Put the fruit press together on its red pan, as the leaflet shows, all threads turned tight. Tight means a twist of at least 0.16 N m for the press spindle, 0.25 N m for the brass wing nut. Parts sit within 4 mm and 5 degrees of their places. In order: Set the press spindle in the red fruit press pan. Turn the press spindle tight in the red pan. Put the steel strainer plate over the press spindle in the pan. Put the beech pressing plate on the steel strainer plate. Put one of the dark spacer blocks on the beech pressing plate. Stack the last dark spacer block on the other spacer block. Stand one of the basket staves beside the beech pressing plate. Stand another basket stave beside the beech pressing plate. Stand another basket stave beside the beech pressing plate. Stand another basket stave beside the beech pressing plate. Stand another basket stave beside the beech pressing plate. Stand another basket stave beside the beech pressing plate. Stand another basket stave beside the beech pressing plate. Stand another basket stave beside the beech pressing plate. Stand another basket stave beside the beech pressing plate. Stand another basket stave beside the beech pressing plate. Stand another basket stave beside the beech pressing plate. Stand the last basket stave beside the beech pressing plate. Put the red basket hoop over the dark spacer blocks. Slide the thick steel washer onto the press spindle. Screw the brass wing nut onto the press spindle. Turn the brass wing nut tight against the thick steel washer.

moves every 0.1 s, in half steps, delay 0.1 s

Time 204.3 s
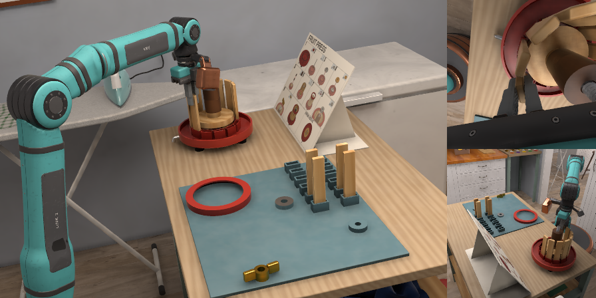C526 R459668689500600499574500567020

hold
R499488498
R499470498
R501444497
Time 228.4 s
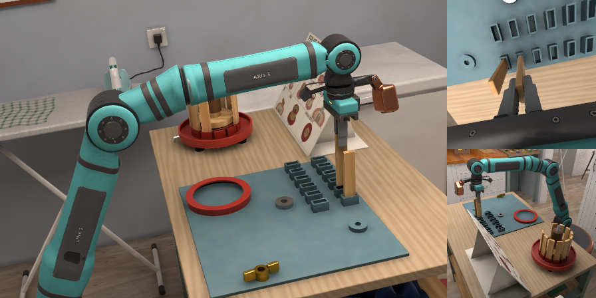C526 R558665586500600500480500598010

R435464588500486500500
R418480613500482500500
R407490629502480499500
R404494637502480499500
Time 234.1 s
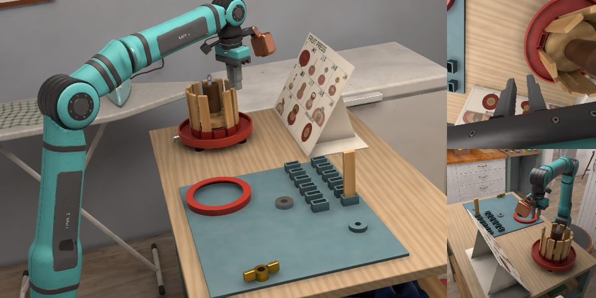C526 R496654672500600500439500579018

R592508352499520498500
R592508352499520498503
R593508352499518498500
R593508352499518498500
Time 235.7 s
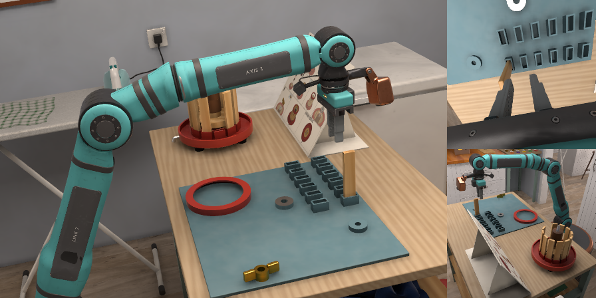C526 R554660583500600501476499597027

R522508460
hold
R502498495500500500500
hold
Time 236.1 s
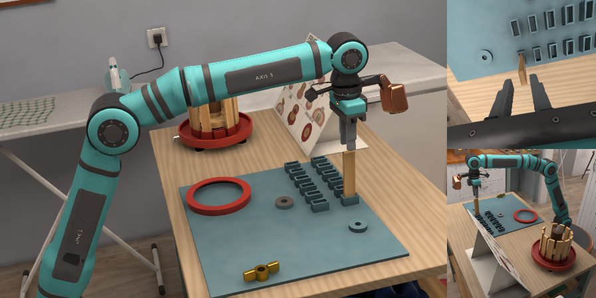C526 R560662573501600500479500598027

hold
R498498501
hold
R496498502
R497498503
R495498504
R497498503
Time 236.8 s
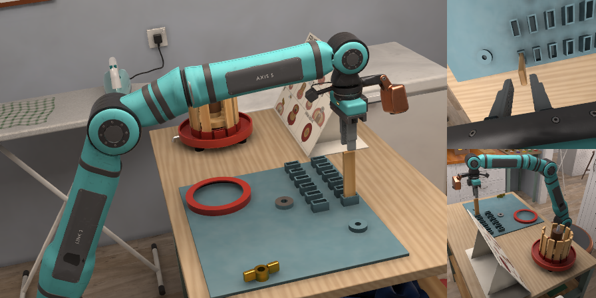C526 R560662574500600500479500598027

hold
hold
R498510501
R498524501500500500497
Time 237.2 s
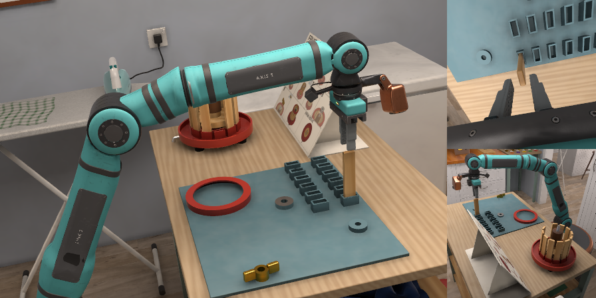C526 R560662574500600500479500598027

R498542501
R498552501
R497550499
R497542499
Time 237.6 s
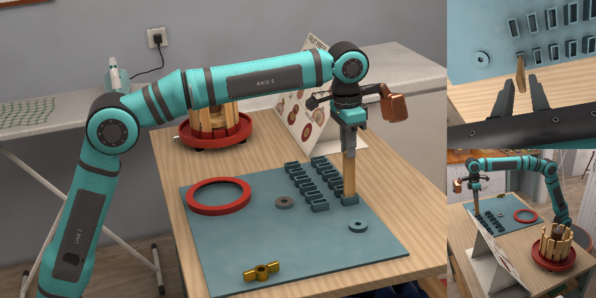C526 R560669574500600500479500598024

R497526499
R500512500499500498476
hold
R498498501
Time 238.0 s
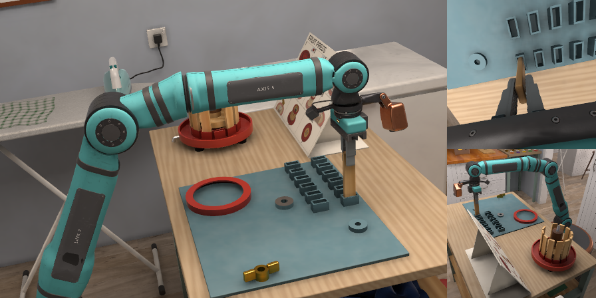C526 R560674574500600500479500598010

hold
R497494499
R497480499
R497460499
R496436502
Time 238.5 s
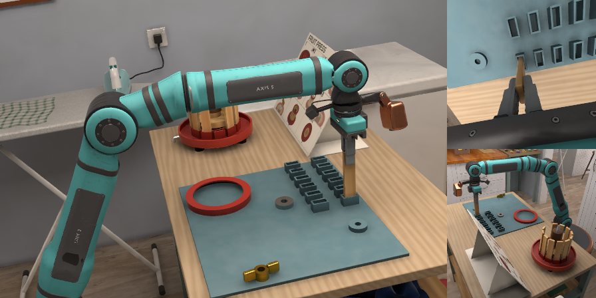C526 R560673574501600500479501598010

R492422508
R477428527
R457444553
R431466584
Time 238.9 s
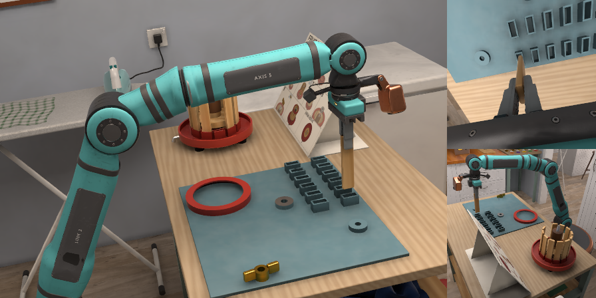C526 R559662576501600500479501598010

R413482607
R402490622
R396494629
R394496630503500501500
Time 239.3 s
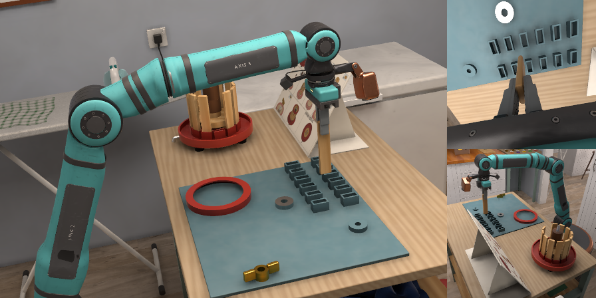C526 R546659593501600499479501598010

R394496630
R394496630
R395494632
R395494632
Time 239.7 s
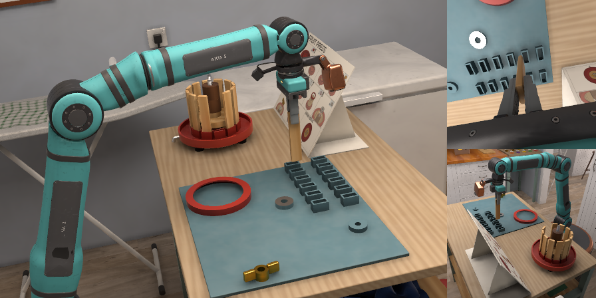C526 R529659614501600500479500598010

R394494630
R394494630
R394496630
R394494630
